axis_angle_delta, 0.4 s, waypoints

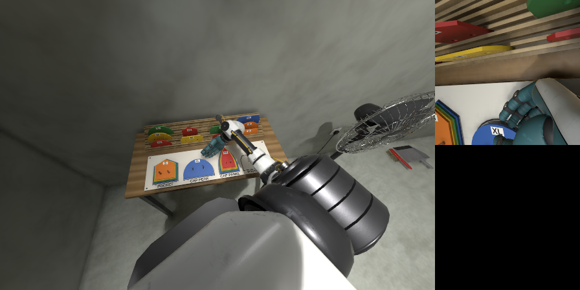R 438 -244 48, -3 97 -26, 48 -21 -85, 19, tips 15 30 124, 21 64 125, 4 63 126, -12 66 122, -27 66 109. Base. Head -37 55. Camera 49 -47 727, 46 -35 -82, -60 -80 0

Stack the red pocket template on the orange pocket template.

position: 5.5 -2.5 4.2; rotation: -0.75 -0.65 0.08 25.0; gripper: 1.8; thumb: 0.0 0.0 0.0; index: 0.0 0.0 0.0; middle: 0.0 0.0 0.0; ring: 0.0 -0.2 0.0; little: 0.0 0.0 0.0
base: 0.0 0.0 0.0
